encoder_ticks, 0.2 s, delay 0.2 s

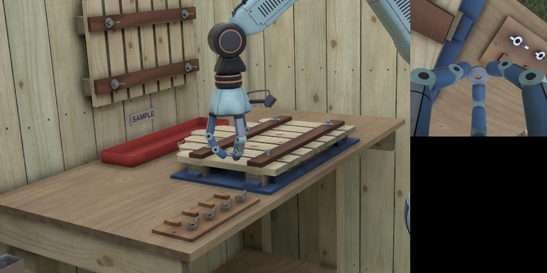R joints -34 16 102 -8 52 -43, 378 262 101, 0 0 -100, 14 99 0, 23, tips 0 -19 146, 17 9 146, -17 10 146. Torso joints 167. Base. Camera -211 1445 467, 47 -85 -24, -88 -47 -6
1656,2232,3213,1959,2644,1555,23,0,-19,146,17,9,146,-17,10,146,167,0,0,2048

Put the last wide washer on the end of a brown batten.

1767,2126,3355,1979,2604,1430,8,0,-14,144,11,6,143,-11,7,143,167,0,0,2048
